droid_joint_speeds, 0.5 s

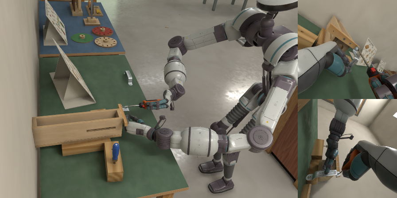R joints 77 30 -90 102 -64 -44 56, 772 117 966, 99 7 -9, -2 88 48, 36, tips 20 29 153, 29 84 155, 6 86 154. L joints 65 39 -54 73 136 -25 -3, 871 129 897, 5 -96 -26, -100 -5 0, 2, tips 21 -45 153, 29 -67 154, 6 -67 155. Torso joints 486. Base. Camera 1193 1219 1888, -29 -75 -60, -96 26 13

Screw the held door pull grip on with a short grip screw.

[-0.01, 0.00, 0.00, -0.01, -0.01, 0.00, 0.01, 0.83, 0.000, 0.000, 0.000, 0.000, 0.000, 0.000, 0.000, 0.000, 0.000, 0.00, 0.00, 0.00, 0.00, 0.00, 0.00, 0.00, 1.00, 0.000, 0.000, 0.000, 0.000, 0.000, 0.000, 0.000, 0.000, 0.000, 0.000, 0.000, 0.000, 0.000]
